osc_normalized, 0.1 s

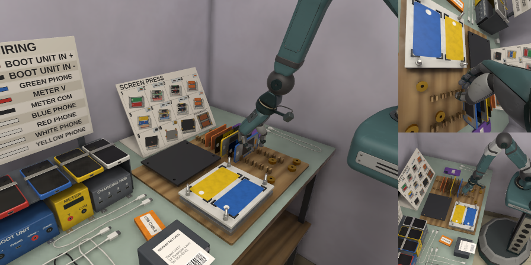R 439 102 121, -3 -40 -92, 63 71 -33, 18, tips 15 30 124, 24 63 126, 7 64 126. Base. Camera -31 735 563, 69 -56 -46, -63 -78 1

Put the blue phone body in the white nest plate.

[0.108, -0.078, 0.000, 0.091, -0.066, -0.215, 0.60, 0.000, 0.000, 0.000, 0.000, 0.000, 0.000, 0.000, 0.000, 0.000, 0.000, 0.000, 0.000]
